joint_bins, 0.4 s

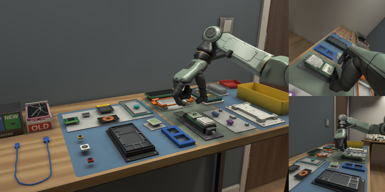R joints -63 14 95 39 -104 -62, 163 454 63, -11 -12 -99, -76 65 0, 24, tips 22 26 129, 22 87 130, 8 52 89, -13 48 80. Torso joints 736. Base. Camera -693 214 408, 85 42 -33, 44 -90 -1

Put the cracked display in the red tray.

127 124 134 128 127 130 54 128 128 128 128 128 128 128 128 128 128 128 128 128 128 128 128
